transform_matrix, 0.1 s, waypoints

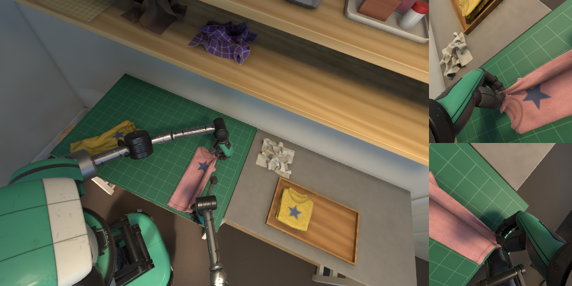R 431 -15 58, -43 49 -76, 50 -58 -65, 0, tips 14 45 122, 22 59 126, 4 58 125, -13 53 122, -27 55 109. L 652 157 61, -25 29 -93, -59 72 38, 0, tips 17 -46 122, 21 -60 126, 4 -56 124, -13 -53 122, -28 -55 109. Base. Camera 320 -176 1007, 33 37 -87, 87 -49 12
right matrix: 0.753 0.498 -0.430 0.431 0.658 -0.576 0.486 -0.015 -0.005 -0.648 -0.761 0.058; gripper: 0.000; thumb: 0.014 0.045 0.122; index: 0.022 0.059 0.126; middle: 0.004 0.058 0.125; ring: -0.013 0.053 0.122; little: -0.027 0.055 0.109
left matrix: -0.771 -0.587 -0.247 0.652 -0.637 0.716 0.286 0.157 0.009 0.378 -0.926 0.061; gripper: 0.000; thumb: 0.017 -0.046 0.122; index: 0.021 -0.060 0.126; middle: 0.004 -0.056 0.124; ring: -0.013 -0.053 0.122; little: -0.028 -0.055 0.109
base: 0.000 0.000 0.000

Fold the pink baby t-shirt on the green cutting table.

right matrix: 0.756 0.495 -0.429 0.435 0.655 -0.577 0.488 -0.021 -0.005 -0.650 -0.760 0.048; thumb: 0.018 0.063 0.114; index: 0.020 0.046 0.120; middle: 0.005 0.052 0.122; little: -0.027 0.056 0.109
left matrix: -0.771 -0.587 -0.245 0.655 -0.637 0.713 0.293 0.151 0.003 0.382 -0.924 0.050; thumb: 0.018 -0.063 0.113; index: 0.020 -0.044 0.120; middle: 0.004 -0.052 0.122
base: 0.000 0.000 0.001
